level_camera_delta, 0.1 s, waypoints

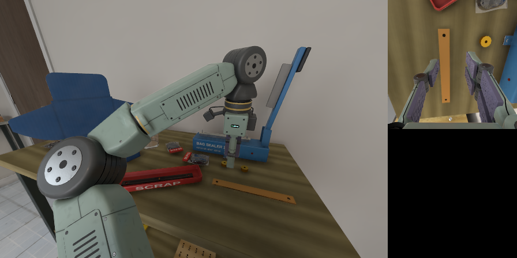R 113 212 338, 3 99 12, 32 -12 94, 43. Base. Camera 1386, 0 34 94, 100 0 0

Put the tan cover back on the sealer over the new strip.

R498526490488500503500 B499501500
